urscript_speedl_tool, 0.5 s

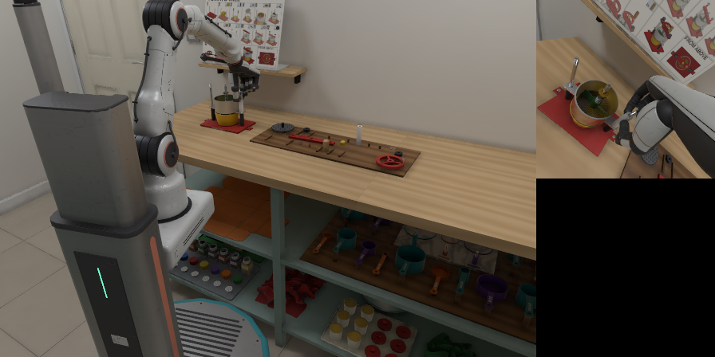R -128 513 1645, 0 100 2, 37 -2 93, 5, tips 25 47 154, 26 82 157, 9 64 89, -14 61 79, -31 59 72. Base. Camera 1495, -1 48 88, 100 3 0

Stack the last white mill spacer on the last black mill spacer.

speedl(in_tool([-0.001, 0.000, 0.000, 0.00, 0.00, 0.00]), a=5)
rq_move(231)
set_thumb([0.000, -0.008, 0.002])
set_index([-0.002, 0.015, -0.001])
set_middle([0.000, -0.006, 0.022])
set_ring([0.000, -0.006, 0.017])
set_little([0.000, -0.005, 0.013])
set_base([0.000, 0.000, 0.000])
